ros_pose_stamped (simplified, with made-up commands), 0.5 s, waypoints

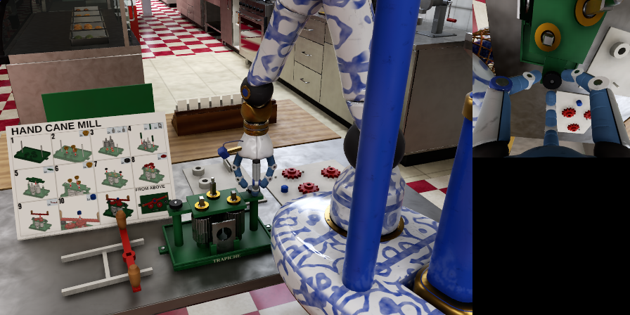R 341 78 146, 2 1 -100, 85 -53 1, 36, tips 0 -26 146, 23 13 147, -23 13 147. Base. Camera -417 630 689, 75 -49 -44, -55 -83 -1
pose: {position: {x: 0.3406, y: 0.0776, z: 0.1457}, orientation: {x: 0.875, y: 0.484, z: 0.010, w: 0.002}}
gripper: {position: 0.0361}
thumb: {thumb_x: 0.0000, thumb_y: -0.0256, thumb_z: 0.1462}
index: {index_x: 0.0231, index_y: 0.0131, index_z: 0.1468}
middle: {middle_x: -0.0227, middle_y: 0.0127, middle_z: 0.1466}
base: {forward: 0.0000, left: 0.0000, turn_left: 0.000}

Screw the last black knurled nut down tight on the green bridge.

pose: {position: {x: 0.3424, y: 0.0754, z: 0.1464}, orientation: {x: 0.462, y: 0.887, z: 0.007, w: -0.003}}
gripper: {position: 0.0379}
thumb: {thumb_x: 0.0000, thumb_y: -0.0270, thumb_z: 0.1462}
index: {index_x: 0.0235, index_y: 0.0132, index_z: 0.1471}
middle: {middle_x: -0.0232, middle_y: 0.0130, middle_z: 0.1468}
base: {forward: 0.0001, left: 0.0001, turn_left: 0.000}
